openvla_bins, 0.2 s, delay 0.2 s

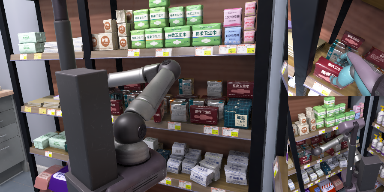R -191 40 1384, -10 84 54, 37 -47 80, 37, tips 15 21 124, 21 72 125, 4 72 125, -13 71 122, -28 72 109. Base. Camera 1330, -7 -97 -25

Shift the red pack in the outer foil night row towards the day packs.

127 120 126 128 128 128 32 128 128 128 128 127 128 128 127 127 128 127 128 128 127 128 128 128 128
